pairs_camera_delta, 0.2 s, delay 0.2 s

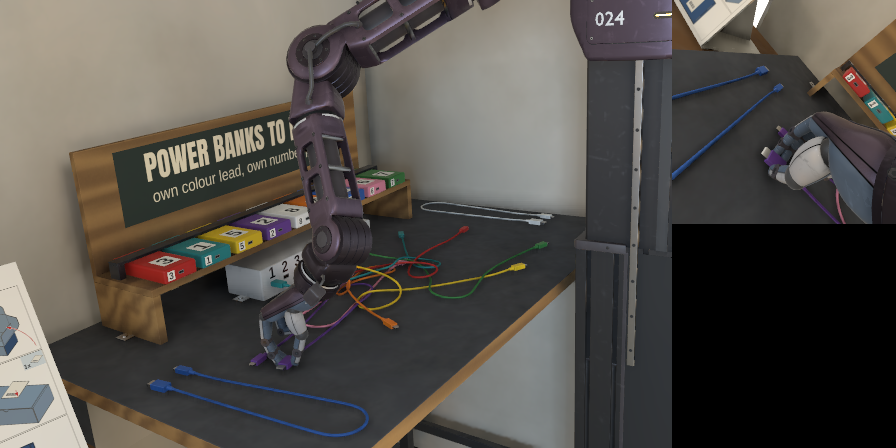R -70 190 1031, 9 96 28, -90 -4 43, 11, tips 13 27 104, 19 51 105, 6 50 105, -8 33 51, -18 33 45. Base. Camera 1322, -9 -95 -29

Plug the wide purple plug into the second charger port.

position x=-1 y=-7 z=-2 grip=-11 thumb thumb_x=+2 thumb_y=+22 thumb_z=-8 index index_x=-2 index_y=-12 index_z=-4 middle middle_x=-1 middle_y=-11 middle_z=-5 ring ring_x=+0 ring_y=+1 ring_z=-2 little little_x=+0 little_y=+1 little_z=-2
